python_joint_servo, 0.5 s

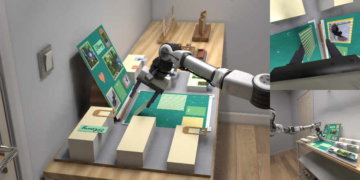R joints -41 82 79 86 116 75 57, 927 -24 93, 50 -9 -86, 85 -16 51, 64. Torso joints 614. Base. Camera 870 1349 746, 5 -91 -41, -100 -4 -3
arm.servo_j([-0.722, 1.425, 1.379, 1.493, 2.021, 1.301, 0.999])
arm.gripper.move(0.064)
torso.move(0.614)
base.move(0.000, 0.000, 0.000)

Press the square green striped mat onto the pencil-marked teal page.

arm.servo_j([-0.653, 1.445, 1.390, 1.362, 1.905, 1.413, 1.068])
